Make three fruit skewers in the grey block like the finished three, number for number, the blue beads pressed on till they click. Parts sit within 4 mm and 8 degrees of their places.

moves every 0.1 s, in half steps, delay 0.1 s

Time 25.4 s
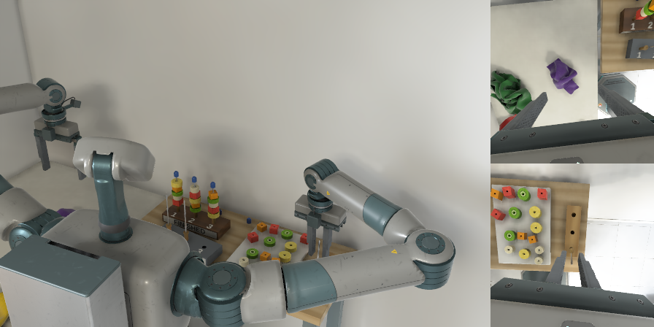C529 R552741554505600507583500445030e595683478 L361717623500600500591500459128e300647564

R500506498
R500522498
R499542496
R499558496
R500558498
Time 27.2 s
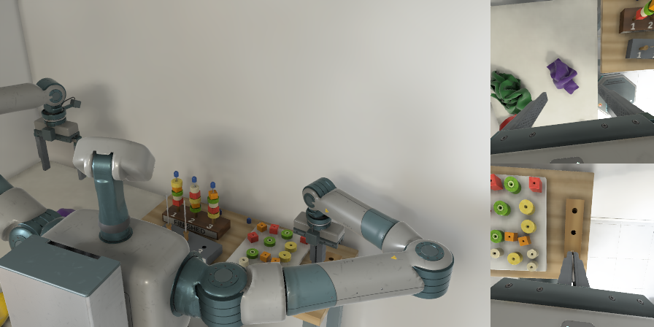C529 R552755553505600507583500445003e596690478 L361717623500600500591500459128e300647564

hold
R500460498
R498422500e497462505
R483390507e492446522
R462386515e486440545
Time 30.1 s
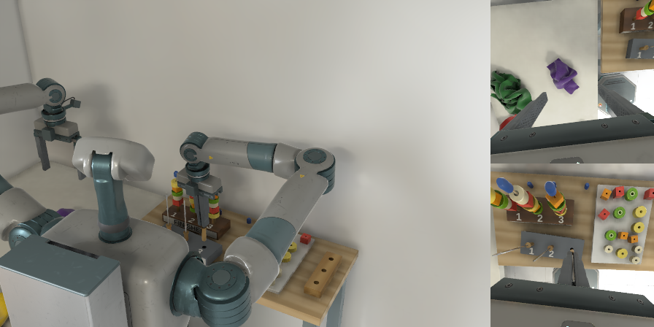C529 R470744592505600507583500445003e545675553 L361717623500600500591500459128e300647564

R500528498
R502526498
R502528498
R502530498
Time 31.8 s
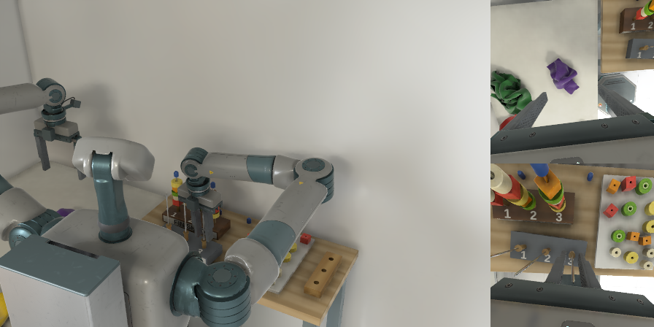C529 R470754592505600507583500445030e545680554 L361717624500600500591500459128e300647564

R502386498502514500500
R504370497504518497500
R513364502504522497500e487412482
R526370508504524497500e494416477
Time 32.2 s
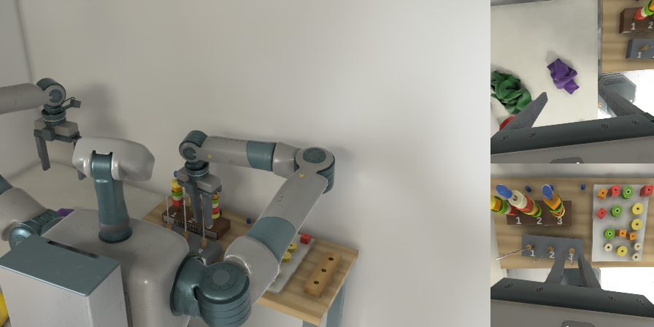C529 R470735592506599508578500438030e544667552 L361717623500600500591500459128e300647564

R556404520502524498500
R587446531502522498507
R609500540502522498500
R613540543504522497500
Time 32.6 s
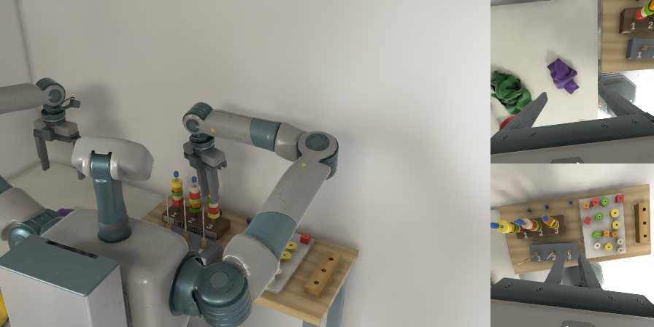C529 R480720596509599508569500428037e548661546 L360717623500600500591500459128e300647564

R609568540503524495500
R600584537503524495500
R587596531503524495500
R574608526503522495500
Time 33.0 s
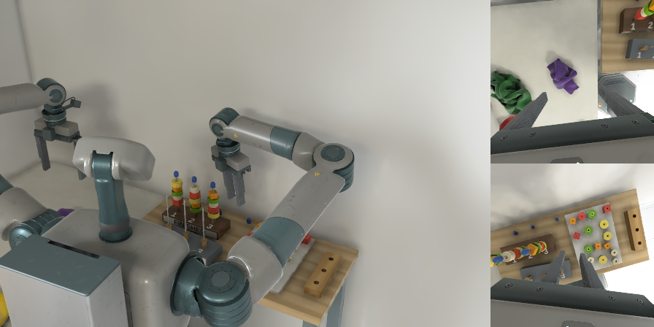C529 R500734604512599508556499417037e557670543 L361717624500600500591500459128e300647564

R554616519504520497500
R539616511504520497500e511562504
R521596504
R508570501
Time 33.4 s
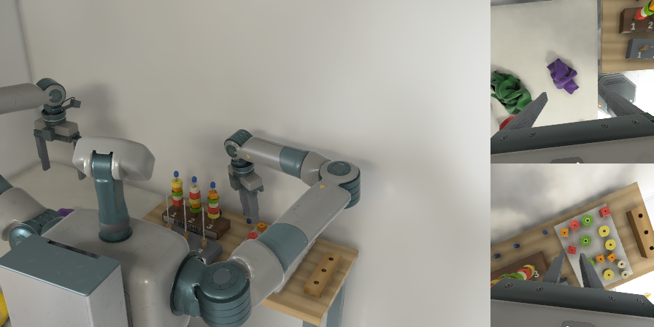C529 R508752607515599507547500412037e560681543 L361717624500600500591500459128e300647564

R502538498502502500500
hold
hold
hold
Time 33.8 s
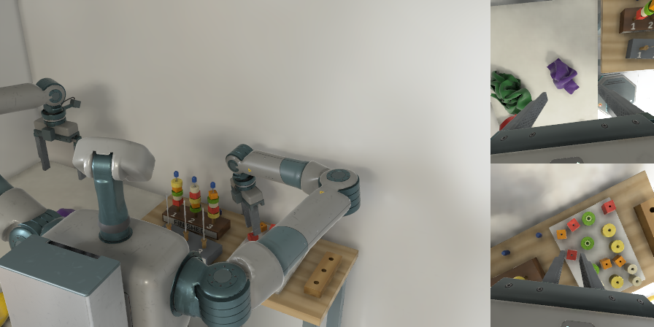C529 R508759607515599508546500411037e560683543 L361717624500600500591500459128e300647564

R502518498500502500500
R502536498
R502546498
R500538498
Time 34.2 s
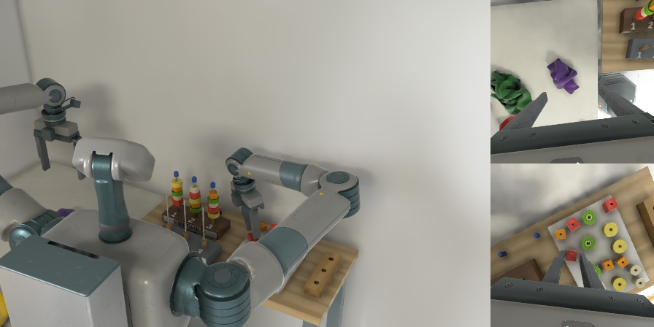C529 R508764607515599508545500411037e560686544 L361717624500600500591500459128e300647564

R500524498
R499514496
R502506498
hold
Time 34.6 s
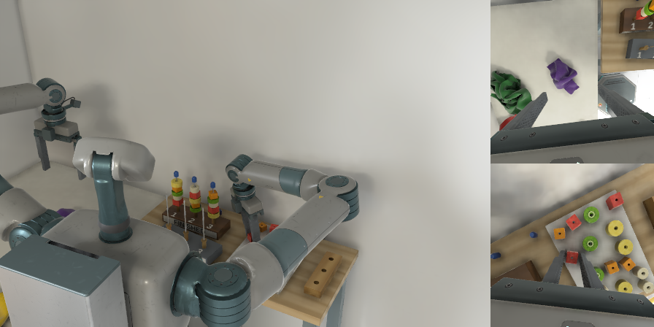C529 R508767607515599508545500411037e560689544 L361717624500600500591500459128e300647564

R502500498
hold
R502498498500502500486
hold
hold
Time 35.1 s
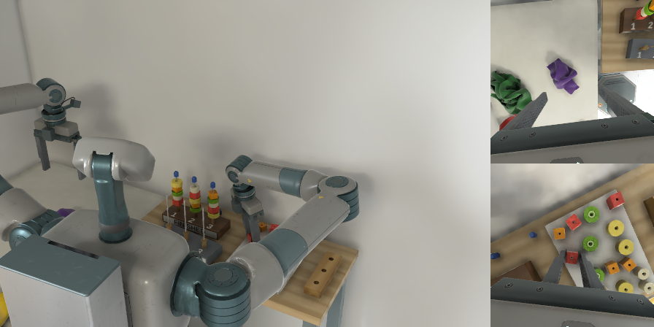C529 R508767607515599508544500410026e560689544 L361717624500600500591500459128e300647564

R500498498
hold
hold
R491464497500496500500
R479432498500490500500
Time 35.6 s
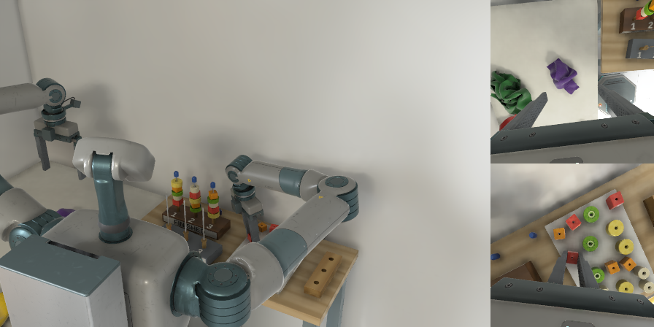C529 R508767607515599507544500410025e559688544 L361717624500600500591500459128e300647564

R449410501502484500500
R423414501500480500500
R403420503500478500500
R395424504500478500500
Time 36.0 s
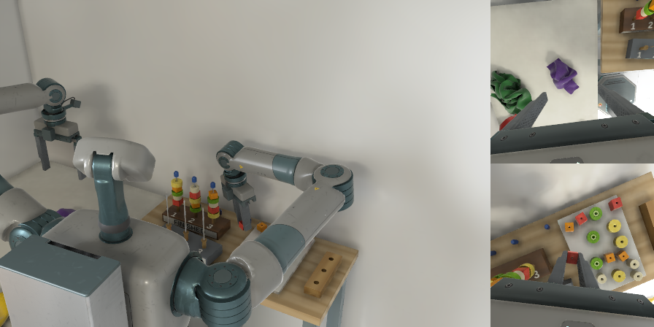C529 R497752608515598509554500416025e553680548 L361717623500600500591500459128e300647564

R393426505500478500500
R393428503500476500500
R393428503500476500500
R393428503500476500500e416454533
